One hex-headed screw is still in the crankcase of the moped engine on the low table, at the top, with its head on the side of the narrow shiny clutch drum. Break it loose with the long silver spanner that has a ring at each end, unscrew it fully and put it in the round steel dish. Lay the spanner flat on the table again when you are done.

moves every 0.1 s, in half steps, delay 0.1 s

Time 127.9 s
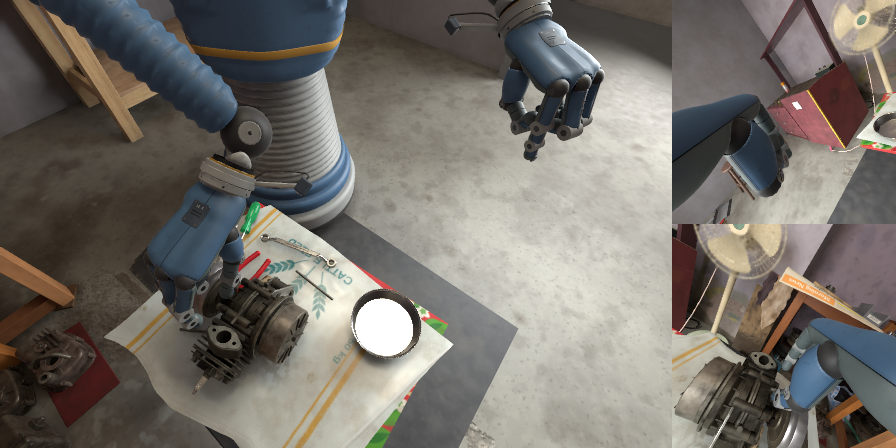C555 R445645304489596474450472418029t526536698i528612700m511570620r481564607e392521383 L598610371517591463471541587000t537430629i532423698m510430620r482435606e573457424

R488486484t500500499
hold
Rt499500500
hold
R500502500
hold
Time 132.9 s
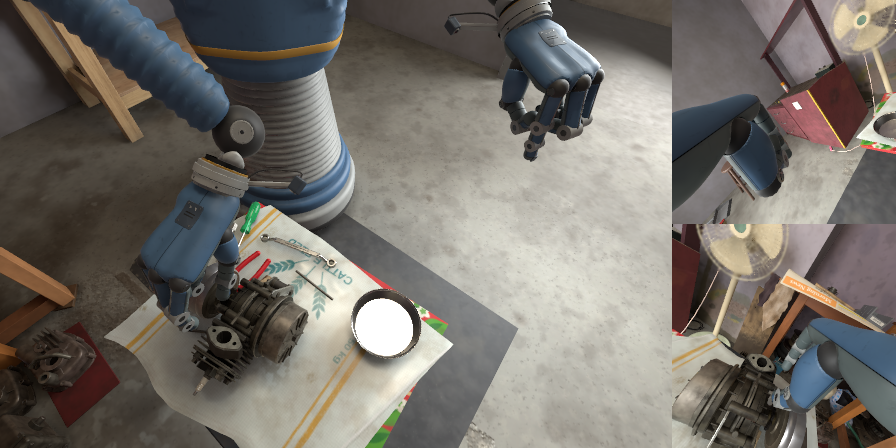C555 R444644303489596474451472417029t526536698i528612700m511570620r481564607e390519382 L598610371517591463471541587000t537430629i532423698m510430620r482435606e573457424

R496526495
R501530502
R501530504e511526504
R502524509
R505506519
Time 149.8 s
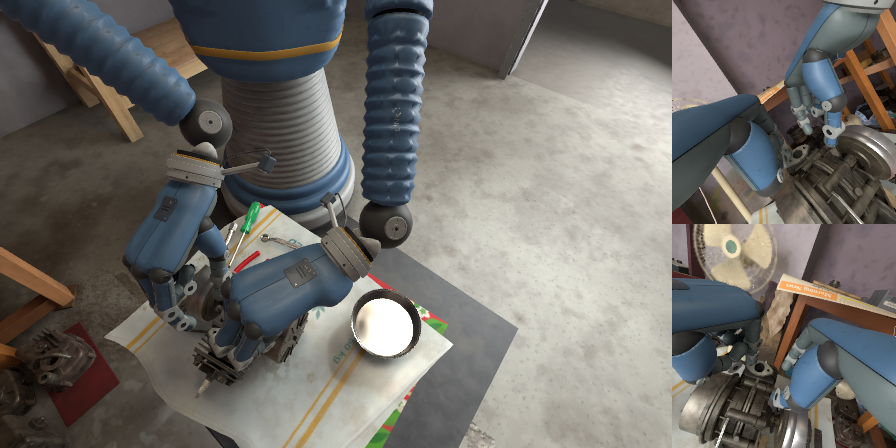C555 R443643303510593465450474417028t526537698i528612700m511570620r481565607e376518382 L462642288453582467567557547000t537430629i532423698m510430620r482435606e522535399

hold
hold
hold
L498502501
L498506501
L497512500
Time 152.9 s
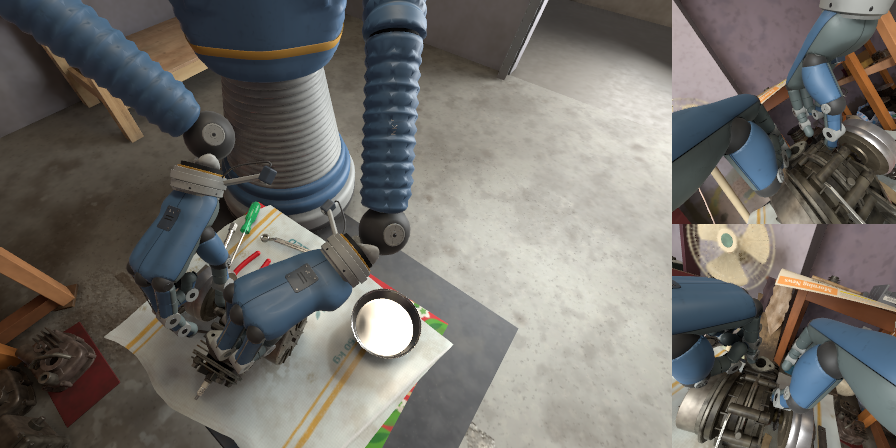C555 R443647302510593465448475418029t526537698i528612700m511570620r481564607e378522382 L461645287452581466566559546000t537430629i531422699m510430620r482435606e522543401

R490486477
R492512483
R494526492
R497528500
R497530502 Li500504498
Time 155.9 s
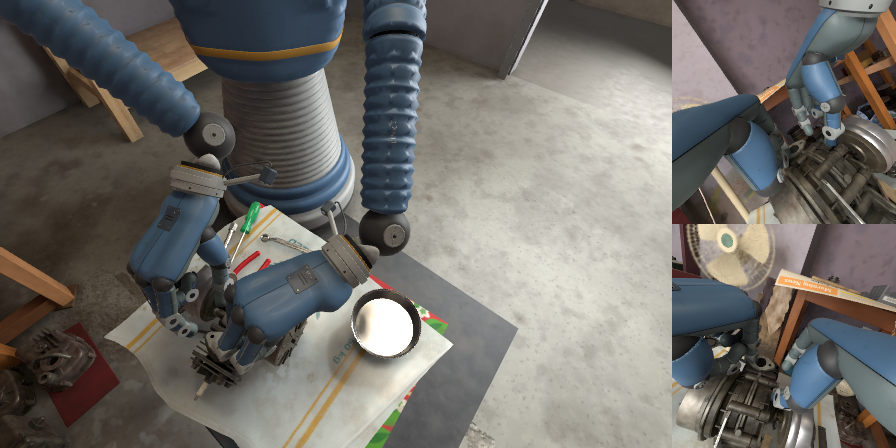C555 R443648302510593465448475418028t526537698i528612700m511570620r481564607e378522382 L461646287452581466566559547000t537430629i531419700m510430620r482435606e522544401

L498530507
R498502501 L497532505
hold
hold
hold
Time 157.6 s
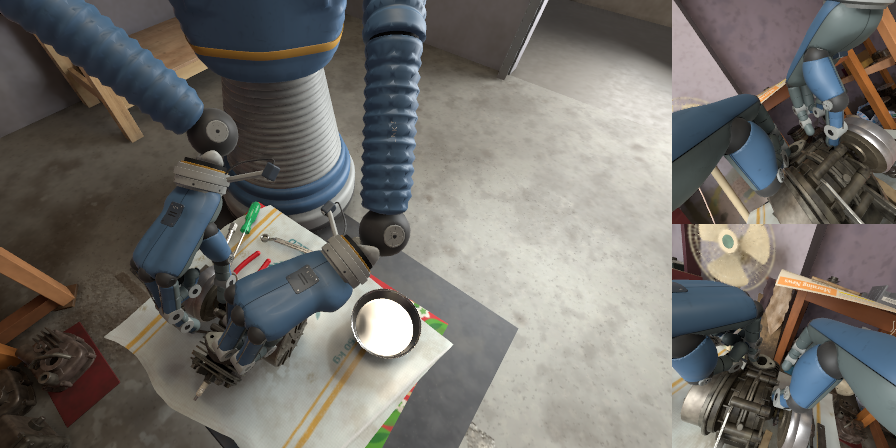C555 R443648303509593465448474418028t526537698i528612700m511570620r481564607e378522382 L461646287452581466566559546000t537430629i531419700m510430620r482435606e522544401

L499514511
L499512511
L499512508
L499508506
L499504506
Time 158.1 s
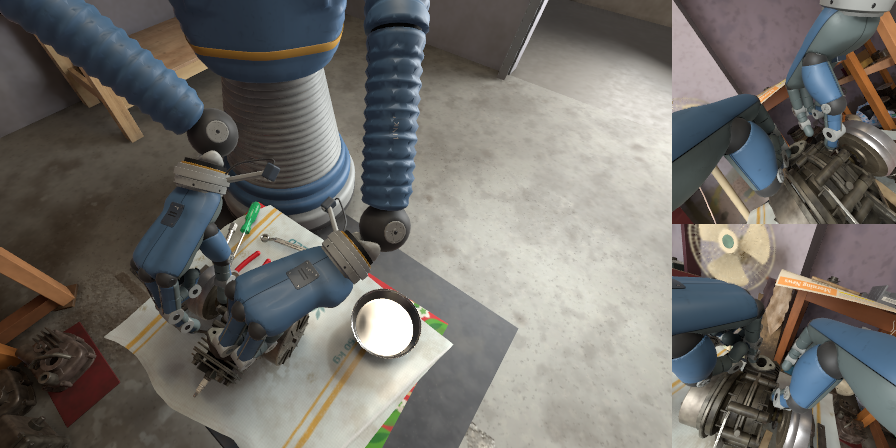C555 R443648303509593465448474418028t526537698i528612700m511570620r481564607e378522382 L462645289452581466566559547000t537430629i531421699m510430620r482435606e522539399

L499500506i499495501
L499492506
L499484506i499496501
L500474503i499497501
L501474504500502500500i500500501
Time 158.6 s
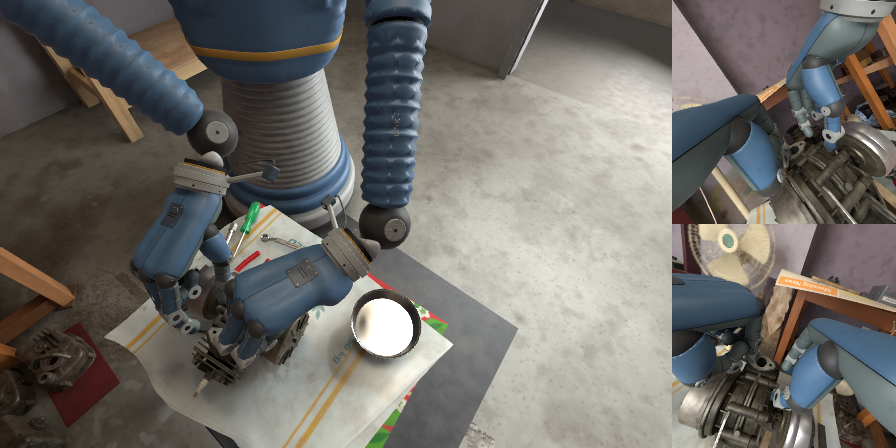C555 R443648303509593465448475418028t526537698i528612700m511570620r481564607e378522382 L462644289453582467567558547000t537430629i531421699m510430620r482435606e522535398

L500480503i500502499
L500490503
Li500501500
Li500499500
Li500499500
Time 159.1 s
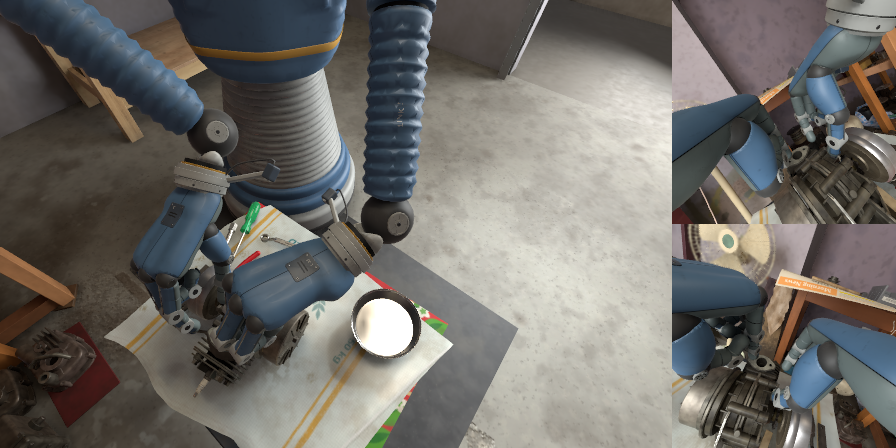C555 R443648303509593465448474418028t526537698i528612700m511570620r481564607e378522382 L462641290453582467567558547000t537430629i532424698m510430620r482435606e522531398

hold
L504500505i500501500
L511498511499498498500i500502500
L527492525497494500500i500501500
L546486543494492499500
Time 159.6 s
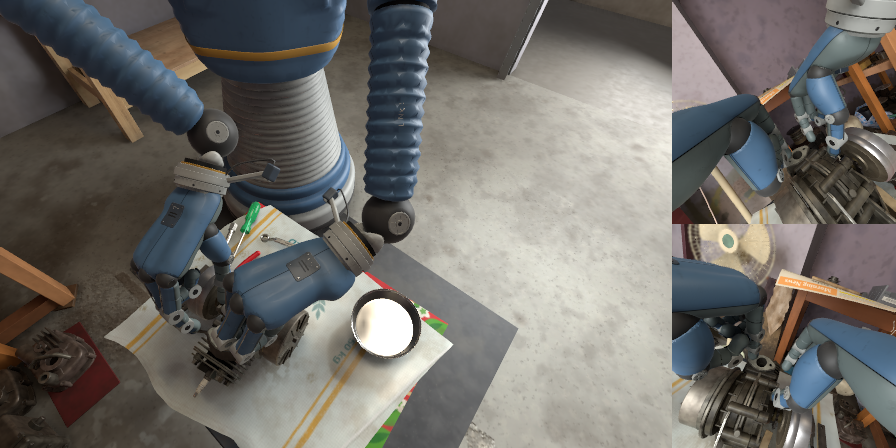C555 R443648303509593465448474418028t526537698i528612700m511570620r481564607e378522382 L463641290453582467567557547000t537430629i532423698m510430620r482435606e523530397

L562490563493488498500
L569498581490486497500
L566512593490484497500
L556528601490484497500
L542540599492484499500
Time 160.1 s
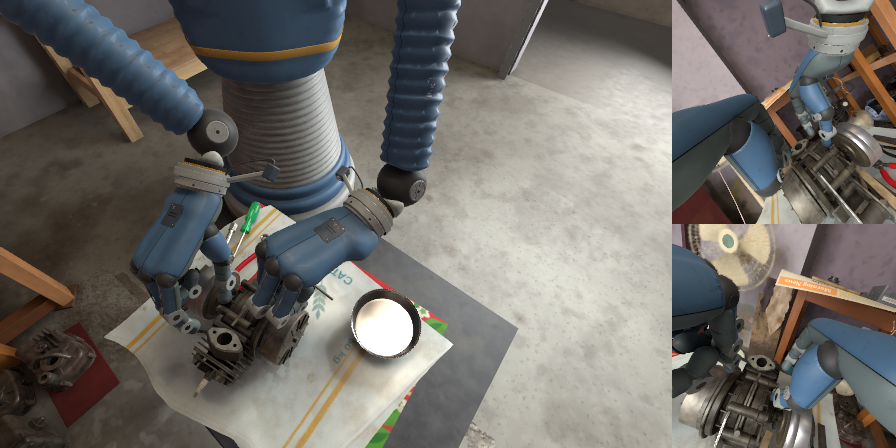C555 R443648303510593465448475418028t526537698i528612700m511570620r481564607e378522382 L475639302458580457563560550000t537430629i532423698m510430620r482435606e532514396

L524550593492486499500
L503554582493488498500
L485558568495490497500
L472560558496494498500
L467562549497496500500
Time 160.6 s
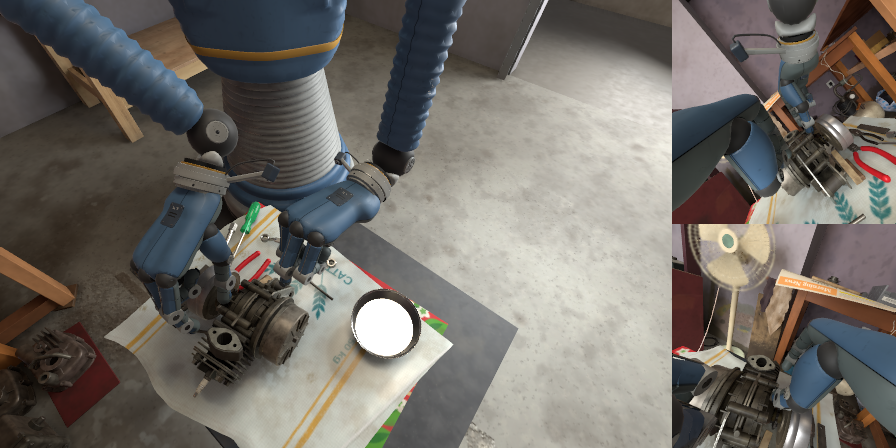C555 R443648303510593465448474418028t526537698i528612700m511570620r481564607e378522382 L480648320465577447558563552000t537430629i532423698m510430620r482435606e538516397

L471558538497496500500
L477552526
L482544516
L486530508
L491518505
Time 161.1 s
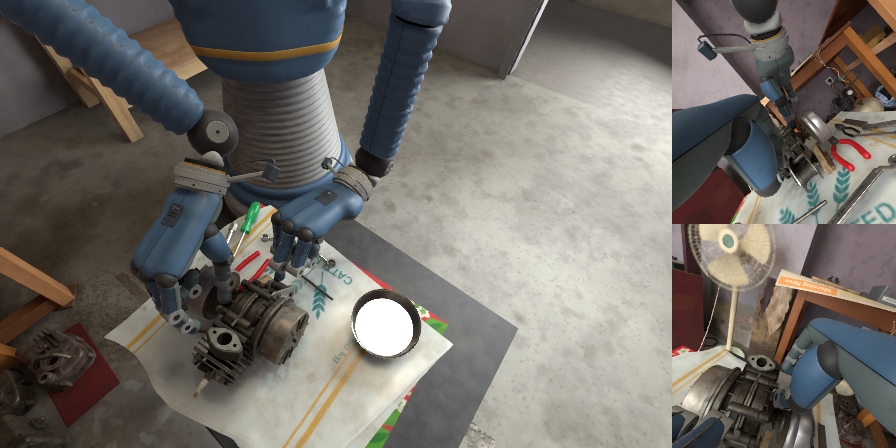C555 R443648303509593465448474418028t526537698i528612700m511570620r481564607e378522382 L475659327467576444556564553000t537430629i532423698m510430620r482435606e535527398

L495508504
hold
hold
hold
L498506501498498501500
L499514498498496504500
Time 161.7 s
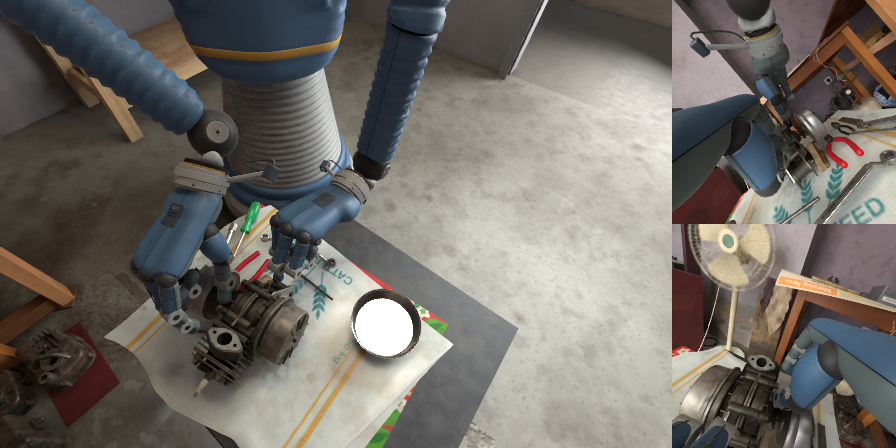C555 R443648303509593465448474418028t526537698i528612700m511570620r481564607e378522382 L474661327467576444556564553000t537430629i532423698m510430620r482435606e534529398

L499526498498492507500
L500534497495490509500
L500536497495492509500
L499534498496494508500
L499522498497496505500
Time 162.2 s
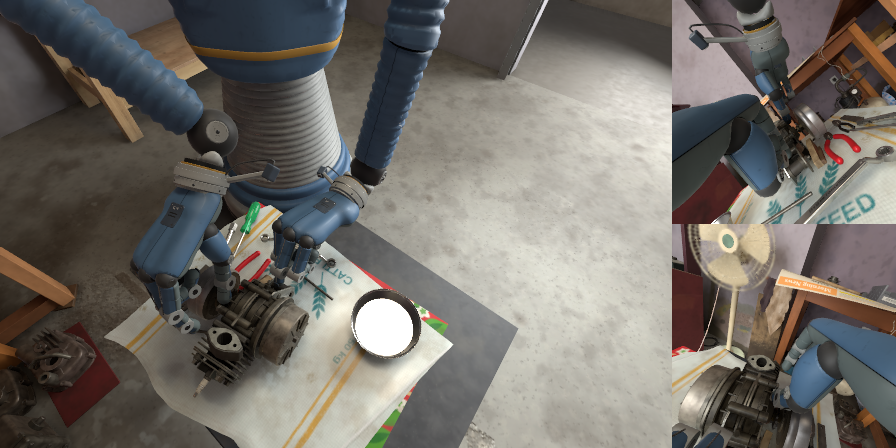C555 R443648303510593465448474418028t526537698i528612700m511570620r481565607e378522382 L474666327466573441551567554000t537430629i532423698m510430620r482435606e535537400

L500514500
hold
hold
L498502501
hold
hold
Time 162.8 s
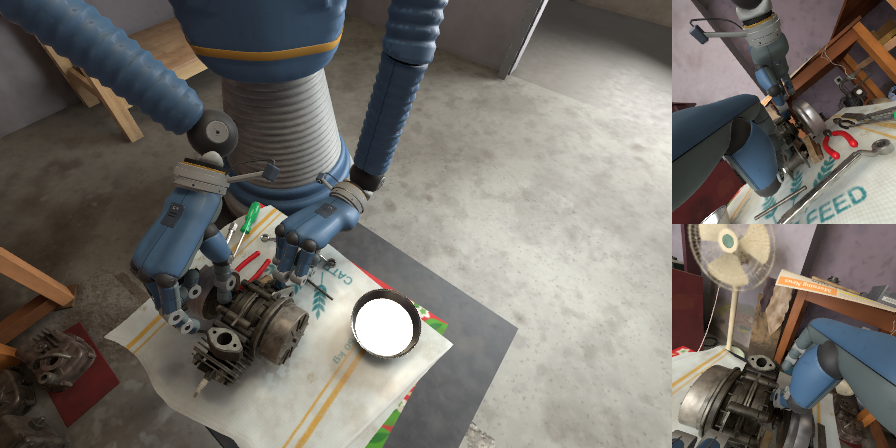C555 R443648303509593465448474418028t526537698i528612700m511570620r481564607e378522382 L474669326465572440548569554000t537430629i532423698m510430620r482435606e535542401

hold
L498502501
L498506501
L498512501
L498518501
L498520501
L500522503
L498522501
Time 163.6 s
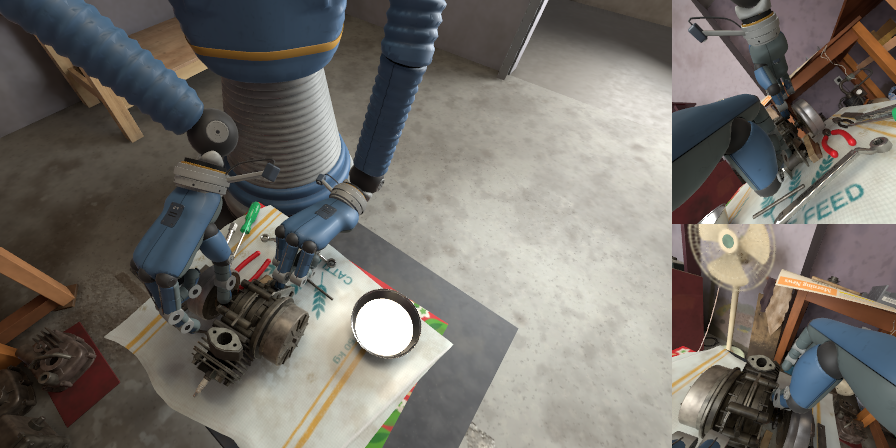C555 R443648303509593465448474418028t526537698i528612700m511570620r481564607e378522382 L474670326465571439548569553000t537430629i531422699m510430620r482435606e534544402

L498524501
hold
Li501504499
L497524500
Li501505498
Li501506498
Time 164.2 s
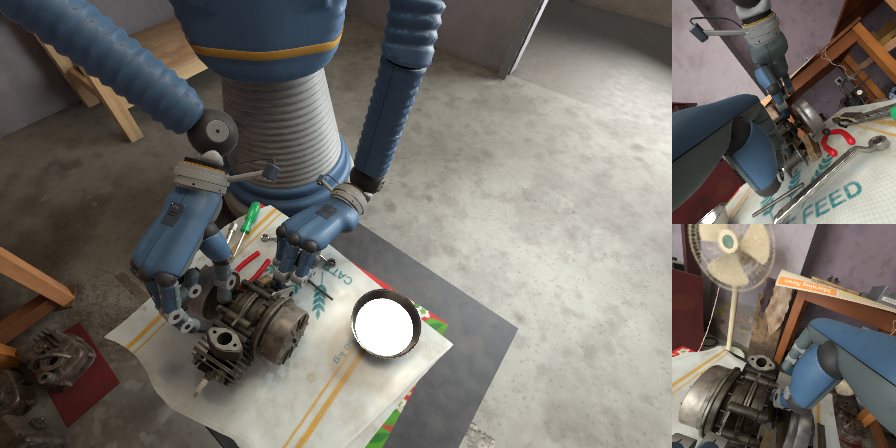C555 R443648304509593465448474418028t526537698i528612700m511570620r481564607e378522382 L474670326464571439548570553000t537430629i531420699m510430620r482435606e534545402

hold
hold
R498482494500502500500 Li501507498
R496466488500504500500 L497526500
R494472482 Li501508497
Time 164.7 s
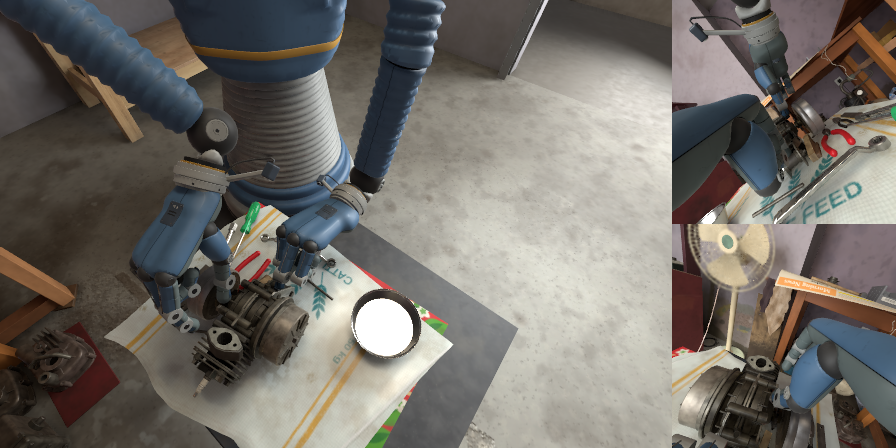C555 R443646303509593464448474419028t526537698i528612700m511570620r481564607e378522382 L474670326464571439548570553000t537430629i531421699m510430620r482435606e534545402

R494496482 L498528501
R495522491
R498530497 Li501506498
R500530503
R498530504
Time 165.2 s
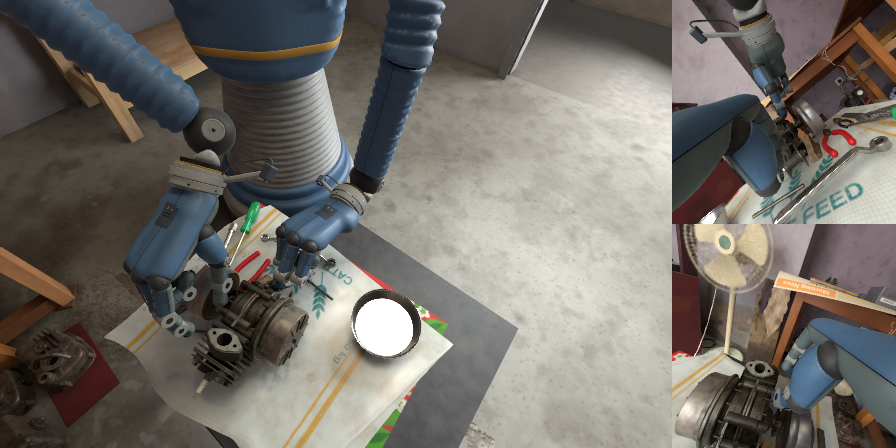C555 R443645301509593465447475419028t526537698i528612700m511570620r481565607e378520382 L474670326464570439548570553000t537430629i531421699m510430619r482435606e534545402

R504518515 Li501508497
R508502519e506502501 Li501509497
R505478509e494484499
R498464494
R490474480 Li502510497
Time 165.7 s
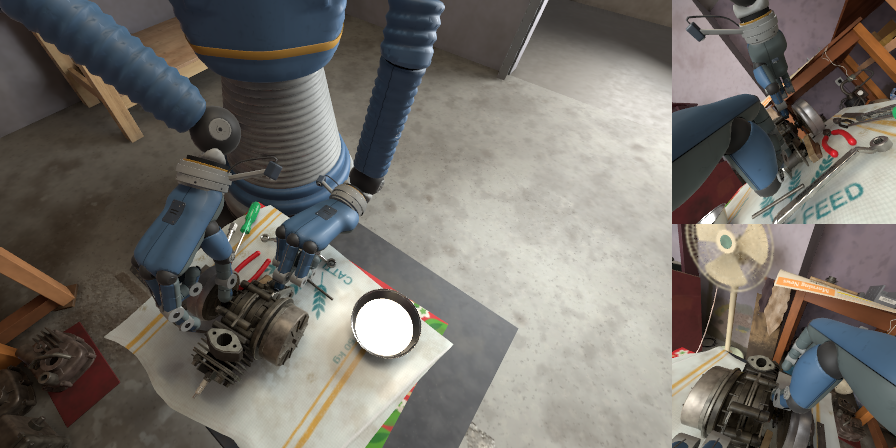C555 R444646304509593464447474419028t526537698i528612700m511570620r481564607e379522382 L474670326464570439548570553000t537430629i531421699m510430619r482435606e534545402

R488498479
R493520488 Li502511496
R496530495 Li502512496
R501530502
R501526504 Li502513495
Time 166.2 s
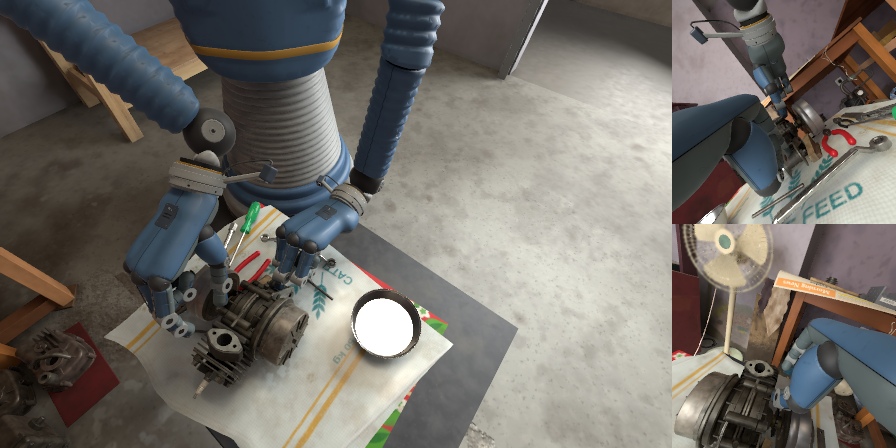C555 R443646301509593465447475419029t526536698i528612700m511570620r481564607e378521382 L474670326464570439548570553000t537430629i531420699m510430619r482435606e534545402

R503516513 Li502514495
R506500521 Li502514495
R503478510 Li502514495
R498464494 Li502514495
R491474479
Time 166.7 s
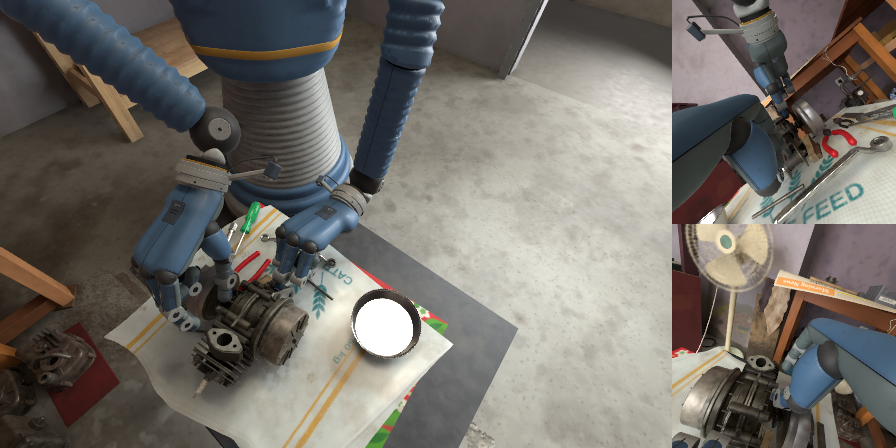C555 R444646304509593464447474419028t526537698i528612700m511570620r481564607e379522382 L474670326464570439547570553000t537430629i531422699m510430619r482435606e534545402

R490498477 Li502514495
R493522488
R498530497 Li502514495
R501528502
R501526504 Li502514495
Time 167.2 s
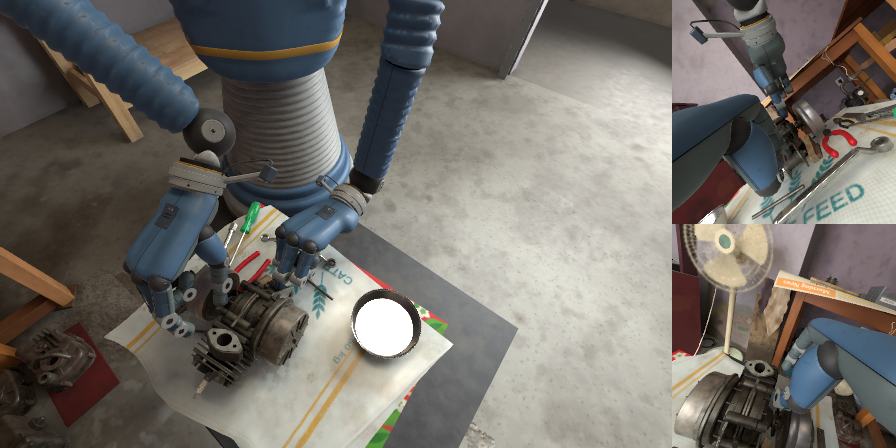C555 R443646301509593465447475419029t526536698i528612700m511570620r481564607e378521382 L473670326464570439547570553000t537430629i532422699m510430619r482435606e534545402

R503516513
R506500521 Li503515494
R503478510e496488498
R499462493 Li502513495
R491474479 Li501512496
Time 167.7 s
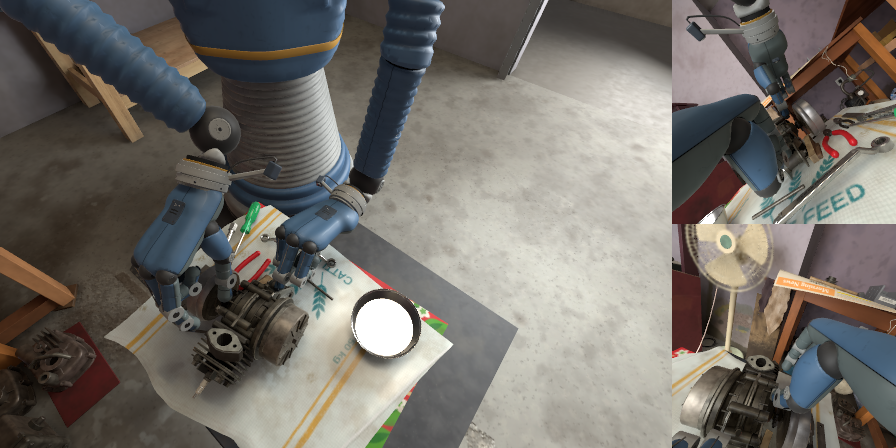C555 R444646304509593464447474419028t526537698i528612700m511570620r481564607e379522382 L474670325464570439547571553000t537431629i532423698m510430619r482435606e534545402

R490498477
R493522488 Li502513495
R498530497
R500530503 Li503515494
R499528506
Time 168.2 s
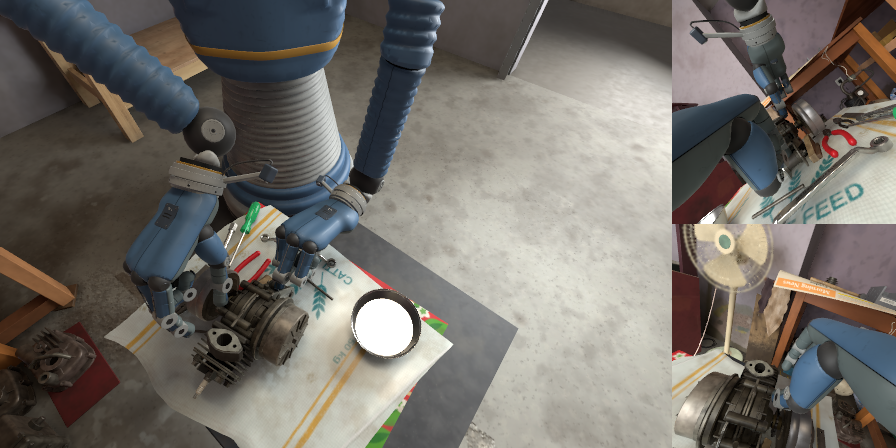C555 R443646301509593465447475419029t526536698i528612700m511570620r481564607e378521382 L474670326464570439547570553000t537430629i531421699m510430619r482435606e534545402

R503516513 Li503516494
R509502521 Li502516493
R509496521 Li502516494
hold
Li503517493
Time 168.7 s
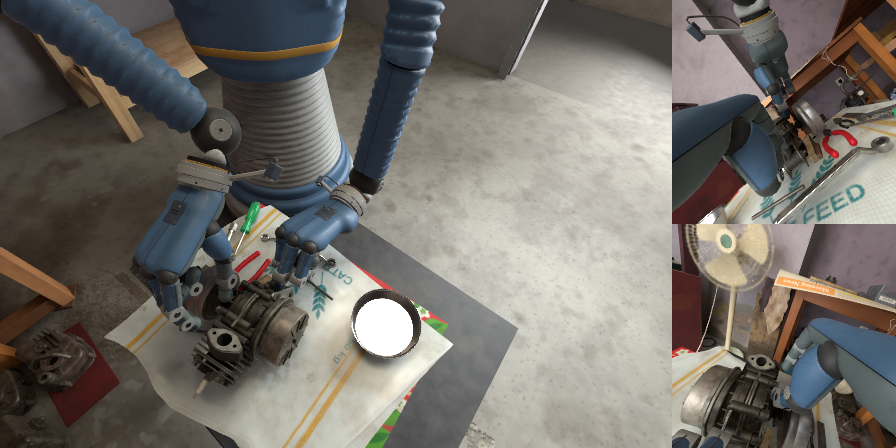C555 R444647304509593464447474419028t526537698i528612700m511570620r481564607e379523382 L473670326464570438547571553000t537430629i532422699m510430619r482435606e534545402

R500504500 Li503516493
hold
L501530507i503517493
Li503518493
R499500498
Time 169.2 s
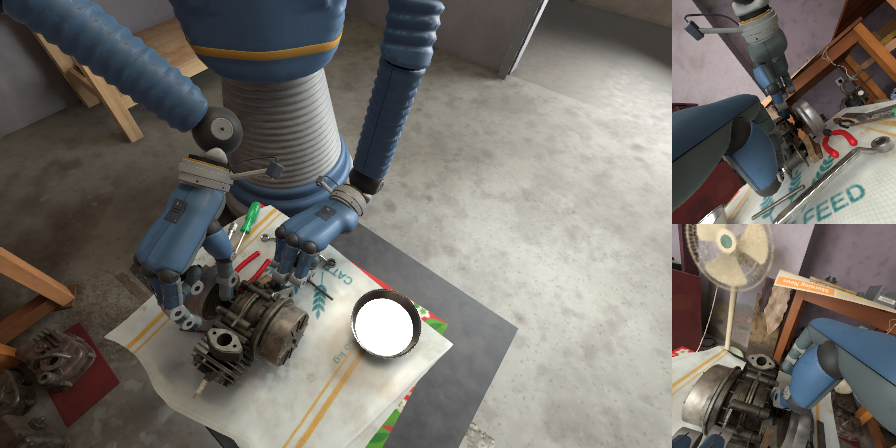C555 R444647305509593464447474419028t526537698i528612700m511570620r481564607e379522382 L473670325464570438547571553000t537430629i532423698m510430619r482435606e534545402

R496482488 Li503517493
R491468476500502500500
R488474471
R489494476
R490512485 Li503516494
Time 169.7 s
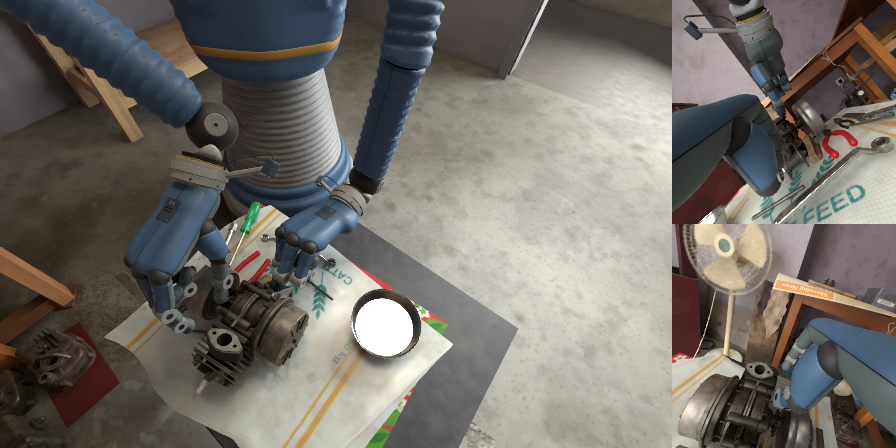C555 R443643301508593464446474420028t526537698i528612700m511570620r481564607e378520382 L473670325464570438547571553000t537430629i532423698m510430619r482435606e534545402

R494516489
hold
hold
Li502515494
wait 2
Li502514494
R497510500
R498512501t501500499 Li502513495
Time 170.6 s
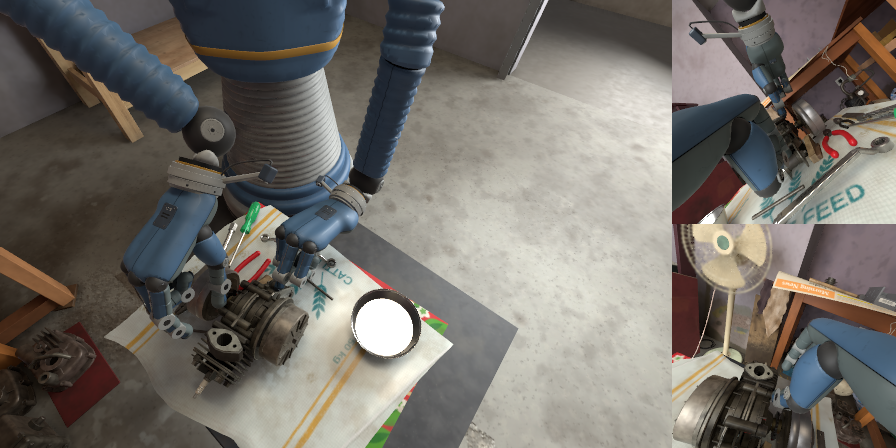C555 R442644300509593465446475420028t526537698i528612700m511570620r481564607e378520382 L473670326464570438547570553000t536431629i532423698m510430619r482435606e534545402

R500514503 Li502514494
R500516503t501499500
hold
R500514500
Li502513495
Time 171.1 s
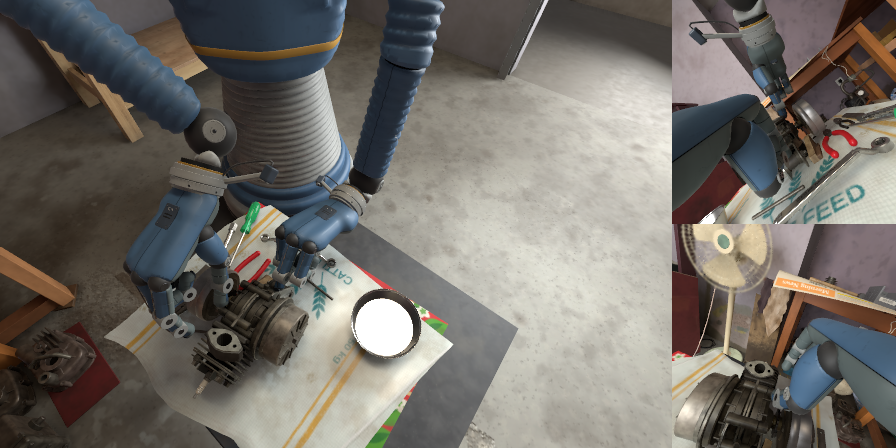C555 R443645301509593465446475420029t527536698i528612700m511570620r481564607e378521382 L473670325464570438547571553000t536431629i532424698m510430619r482435606e534545402

Rt499501500
hold
Li502511496
hold
R498508497t500502500 Li502511495
R498510497t500503500 Li502512495
R496512498
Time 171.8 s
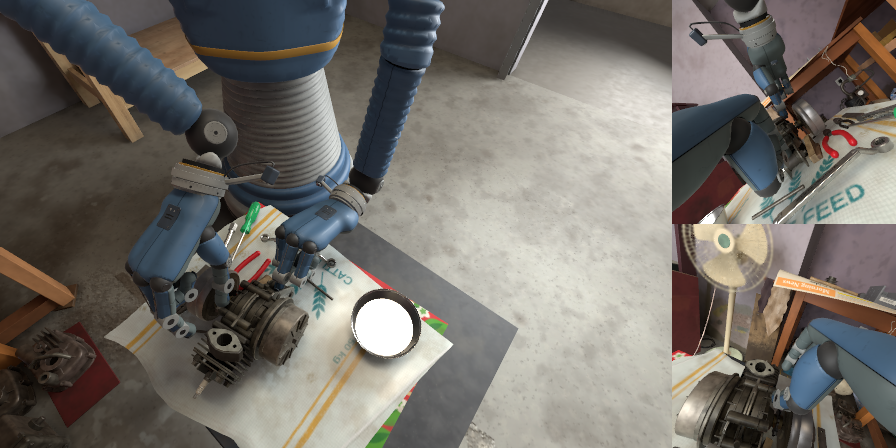C555 R443646301509593465446475420030t526535698i528612700m511570620r481564607e379522382 L473670326464570439547570553000t537430629i531422699m510430619r482435606e534545402

R496512498 Li502515494
R495512497
Rt501503500
hold
hold
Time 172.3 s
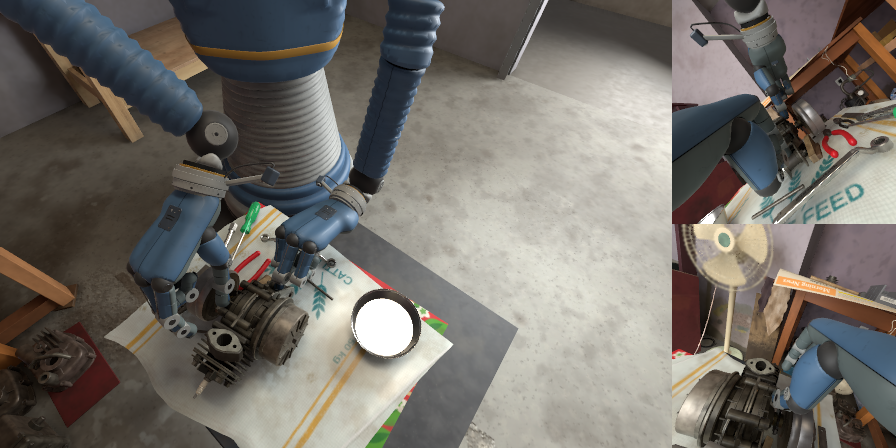C555 R443647301509593465446475419029t526536698i528612700m511570620r481564607e379522382 L473670326464570438547571553000t537430629i531421699m510430619r482435606e534545402

R496508495t501504500
R496510495 Li503516494
R496514495
R495516494
Li502515494
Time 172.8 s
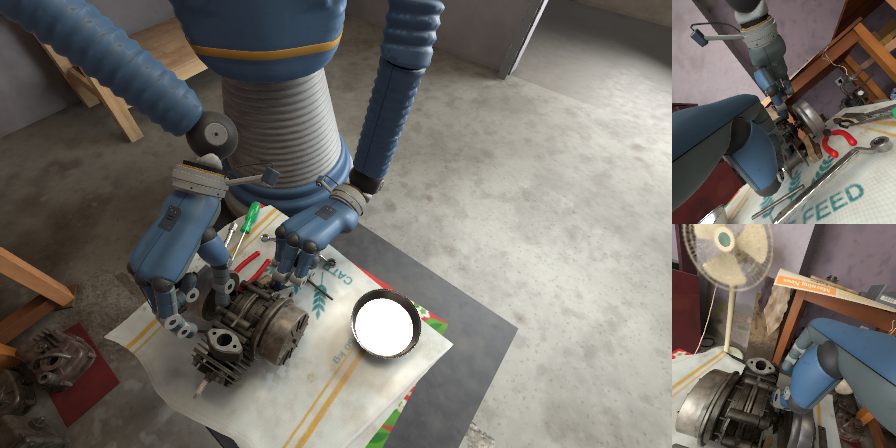C555 R443647301509593465446475419029t526536698i528612700m511570620r481564607e379522382 L473670326464570438547571553000t537430629i532422699m510430619r482435606e534545402

hold
Rt502505500
Li503516494
Rt502506500
hold
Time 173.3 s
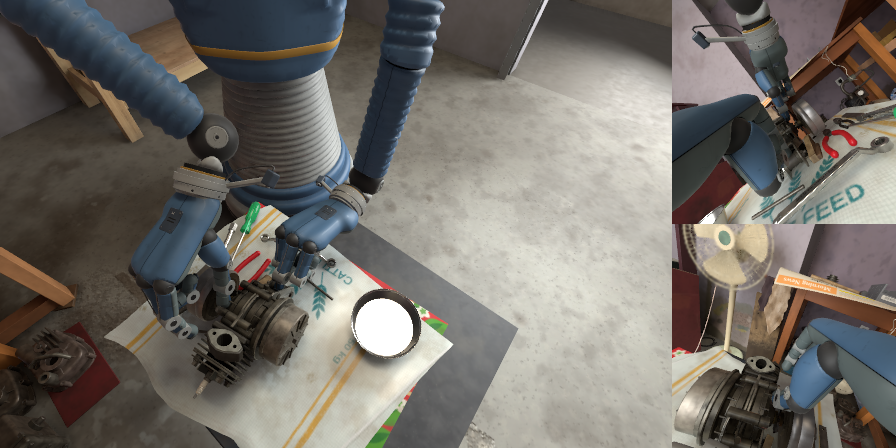C555 R443648301509593465447475419030t526535699i528612700m511570620r481564607e379523382 L473670326464570438547571553000t537430629i531422699m510430619r482435606e534545402

R496504498t502507499
R501502507
R505500516t503507499
R508492517 Li502516494
R508484514
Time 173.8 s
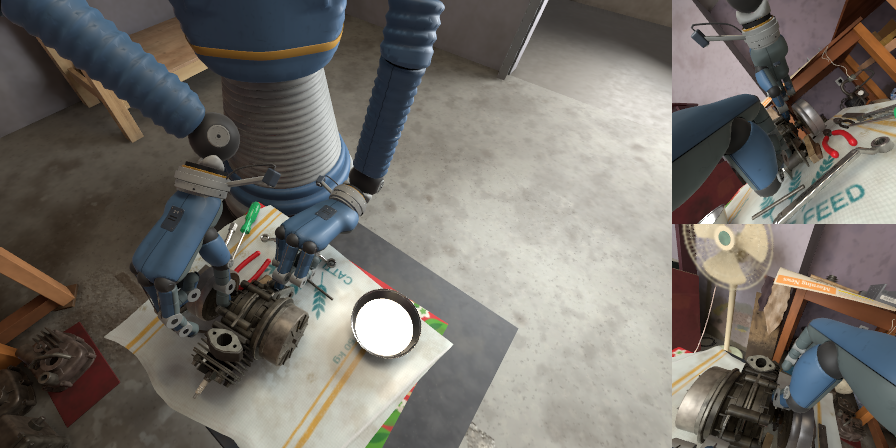C555 R443648302509593465446475420027t527538698i528612700m511570620r481564607e379523382 L473670326464570438547571553000t537430629i532423699m510430619r482435606e534545402

R505486509
Rt500500499
Rt498496500
Rt498495500 Li502515494
hold
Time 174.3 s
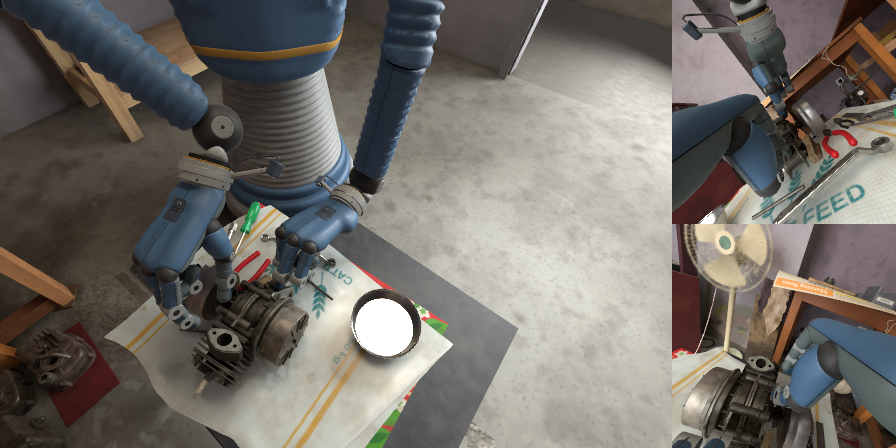C555 R444646304508593464446474420024t528541697i528612700m511570620r481564607e380521382 L473670325464570439547570553000t537430629i532423698m510430619r482435606e534545402

Li502514494
R498496494e493498501
R494482482500498500500 Li502513495
R492482473 Li502514495
R489494470
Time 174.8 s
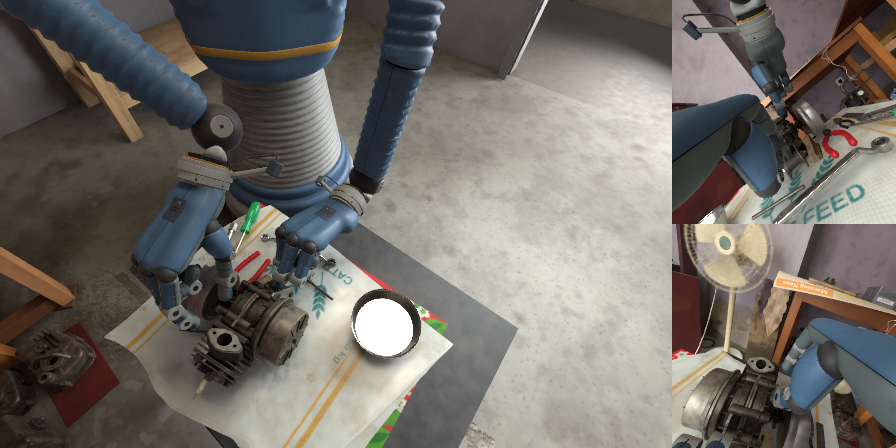C555 R444645304508593464446474420028t527537698i528612700m511570620r481564607e379521382 L473670326464570439547570553000t536431629i532424698m510430619r482435606e534545402

R491512479
R493520488 Li502514494
R496522495
R497520500
R497522500500500500500t500499501
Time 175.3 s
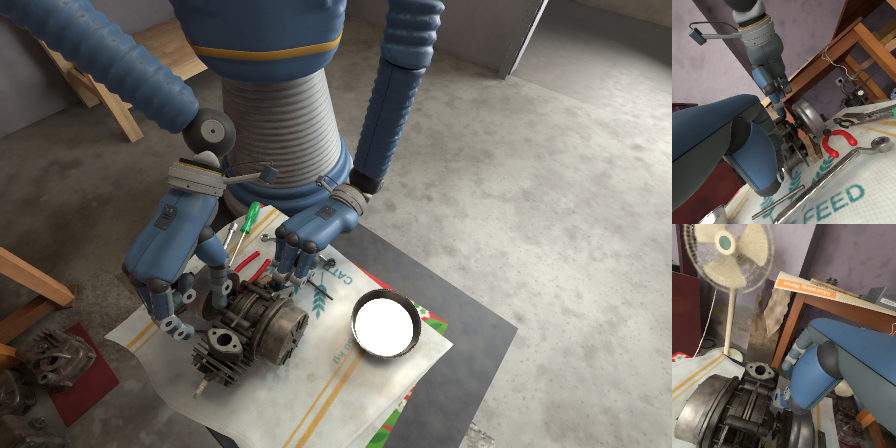C555 R443644300509593465447475419027t526538697i528612700m511570620r481564607e378521382 L473670326464570438547571553000t537430629i531422699m510430619r482435606e534545402

Li502514494
Rt500498501
Li502514495
Li502513496
Rt500497501 L501530504i502516494
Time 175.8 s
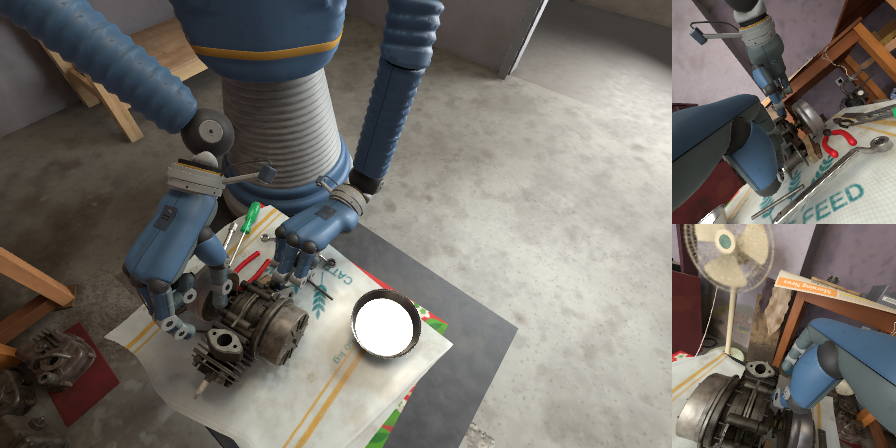C555 R443645300510593466447476419027t526538698i528612700m511570620r481565607e377521382 L473670326464570438547571553000t537430629i531421699m510430619r482435606e534546402

Li503517493
Li503517493
Rt500497501
R496524498t500496501 L501532507i503517493
R497528500 Li503518493
R498532504
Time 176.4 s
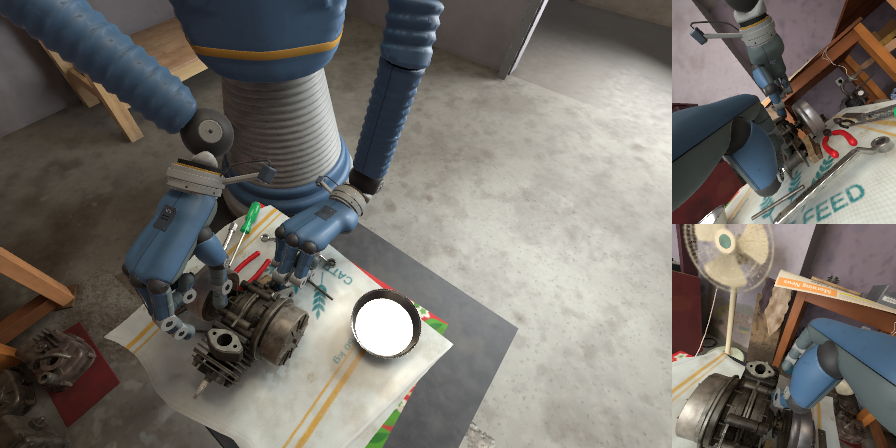C555 R443645300510593466447476419027t526538698i528612700m511570620r481564607e377521382 L473670325464570438547571553000t537430629i532423698m510430619r482435606e534546402

R502534509 Li503517493
R505528519t500495501 Li503517493
R510522525
R510520525t498491502
Rt497488502
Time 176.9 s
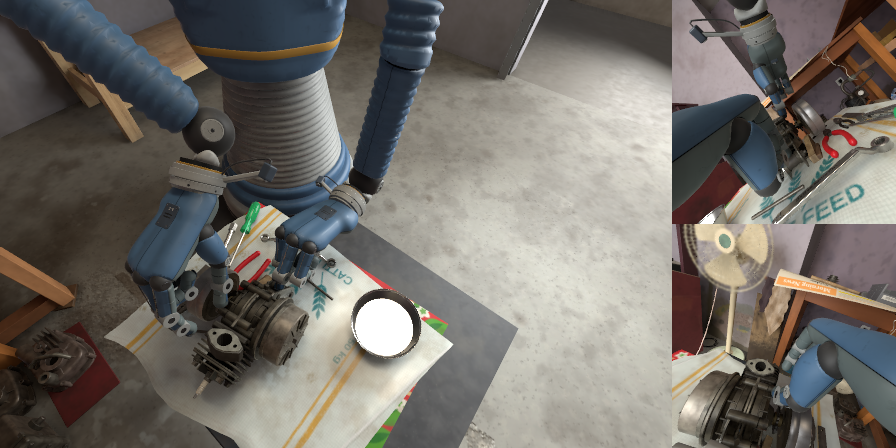C555 R443646302510593465447476419023t529542697i528612700m511570620r481565607e377522382 L473670325464570438547571552000t537430629i532423699m510430619r482435606e534546402

Rt499497500
L501530507
R499502498t500502499 Li503518493
Rt500503499
R496488488502500503500t501503499
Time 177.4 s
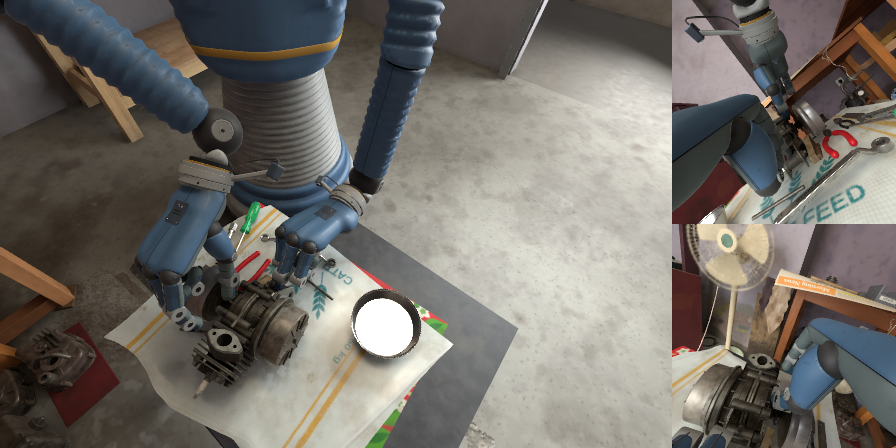C555 R444648304509593465447474419032t526533698i528612700m511570620r481565607e379523382 L473670325464570438547571553000t537430629i532423699m510430619r482435606e534545402

R488462469506502511500t501503500
R484452457505502513500
R481468456
R488506479
R500540503
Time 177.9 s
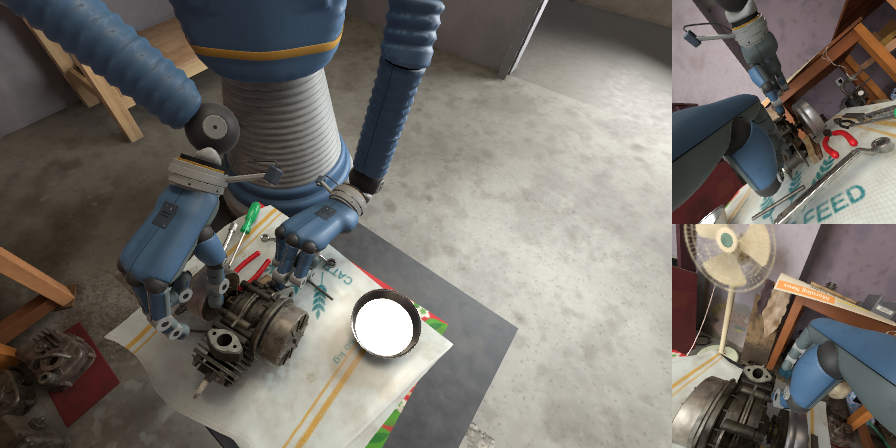C555 R442641298503595467448474419028t526537698i528612700m511570620r481565607e381518382 L473670325464570438547571553000t537430629i532423698m510430619r482435606e534545402

R510554520
R509558521e519544505
R505558516t500493501
R503554513t499488503
R504546515t499483504 L502532506
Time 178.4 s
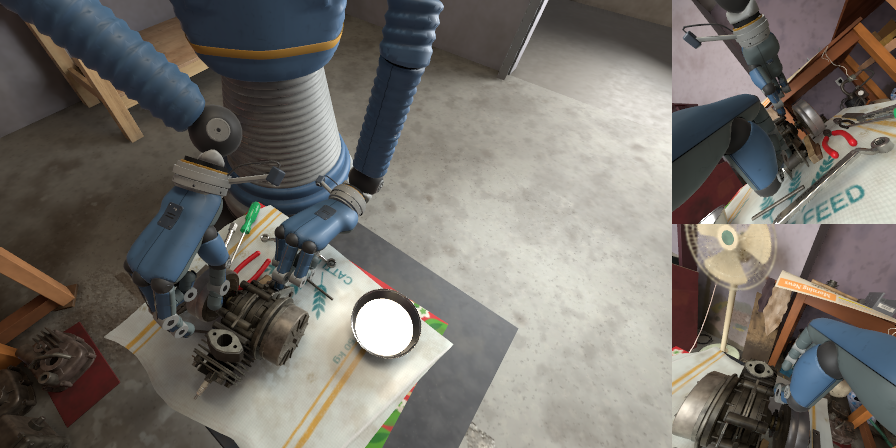C555 R443644301504595468448474419015t527550694i528612700m511570620r481565607e381520382 L473670326464570438548571553000t537430629i532423698m510430619r482435606e534546402

R506532518t499479505 L501534507505500496500
R503512510t498475505
R494488492t498474505
R484458467t500501500
R480466462t501508499 L503532508
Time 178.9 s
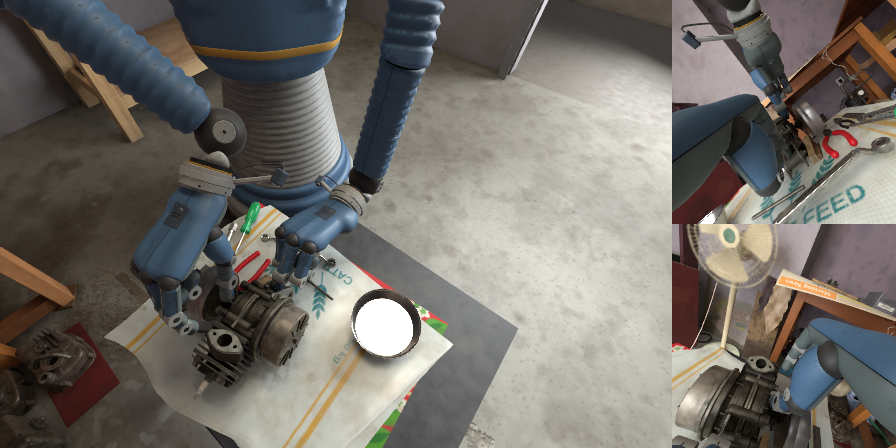C555 R443645301503594467448473419038t526527699i528612700m511570620r481565607e382521382 L473670325464570438547570553000t537430629i532423699m510430619r482435606e534545402

R487506480t501509498 L502530506
R501540504t500504499
R510552520
R509556521
R505558516 L501530507
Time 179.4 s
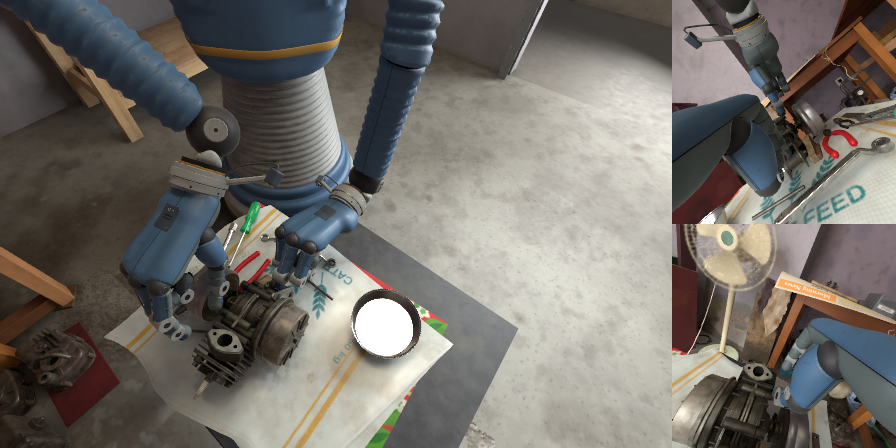C555 R443643300504595468448474419022t527544696i528612700m511570620r481565607e381519382 L473670325464570439548570553000t537430629i532423698m510430619r482435606e534545402

R503554513t500490503 L501532507
R503546513t499485504
R505532516t499481505 L501534507
R502512509t499477505e516508500
R494488492t498473505e504488499
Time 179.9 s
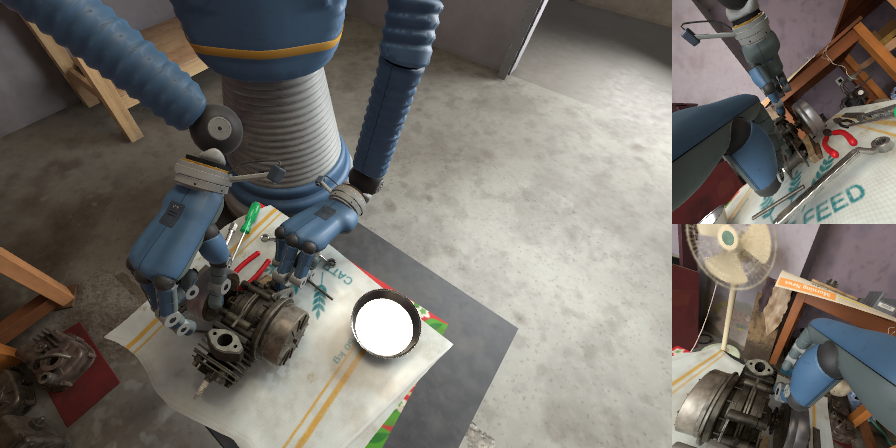C555 R444645302504595468448475418023t527542697i528613700m511570620r481565607e381520382 L473670325464570438547570553000t537430629i532423698m510430619r482435606e534546402

R484462467t500498500e492474499
R480466462t500507499e489476499 L502532509
R487504480t500509498e500504500 L502530506
R501540504t500505499
R509552518
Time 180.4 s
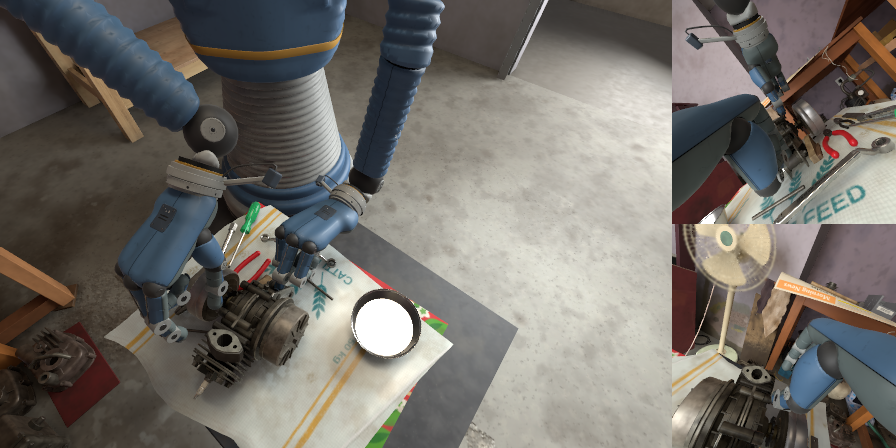C555 R442642298503595468448474419030t526535698i528613700m511570620r481565607e380519382 L473670325464570439547570553000t537430629i532423698m510430619r482435606e534545402

R508552519
R504552515 L501530507
R501550512t500493502
R503542513t500488503 L501532507
R505528516t500485504 L501534507
